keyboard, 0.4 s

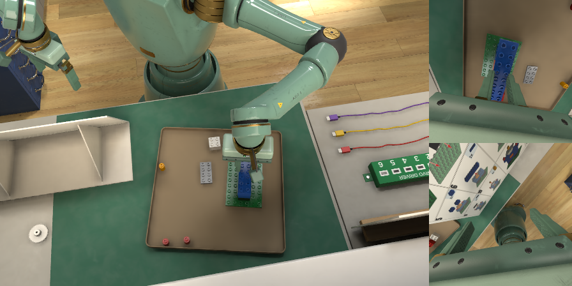R -415 760 619, 0 100 0, -86 0 52, 110. L 56 864 408, 0 100 0, -100 0 8, 24. Base. Camera 978, -2 88 48, 100 2 0

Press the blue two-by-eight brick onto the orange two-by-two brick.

L> d2 f3 s1 x24
